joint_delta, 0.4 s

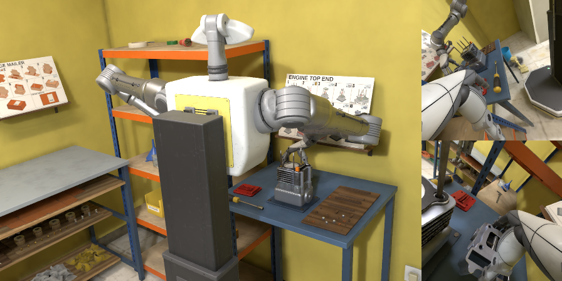R joints 61 30 -73 86 84 -47 -28, 625 36 87, 0 0 -100, 3 100 0, 104, tips 9 -11 132, 25 113 134, 7 112 135, -11 112 131. L joints 15 101 -65 141 80 -16 -36, 312 360 116, 0 0 -100, -30 95 0, 74, tips 9 10 133, 16 -112 134, 6 -47 81, -11 -43 72. Torso joints 877. Base. Camera -934 -777 817, 73 61 -31, 62 -78 -8

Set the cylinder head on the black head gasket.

R529542513578501477558488t498532502i499482504m499488501r500492502 L498499499499496501501501t500500500i500500500m500500500r500500500 T501 B500500500
